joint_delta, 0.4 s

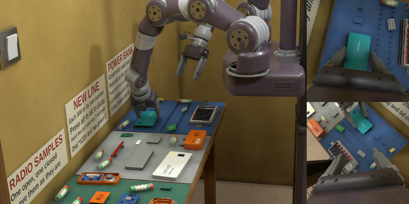R joints 39 -18 89 87 56 41 36, 322 -244 148, 30 46 -83, 82 -57 -1, 86. L joints -22 60 24 75 79 33 36, 455 -97 36, -1 -57 -82, -100 3 -1, 72. Torso joints 802. Base. Camera -24 1703 729, 23 -92 -33, -97 -23 -6

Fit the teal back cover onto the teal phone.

L500531486471488502515497 B500500500
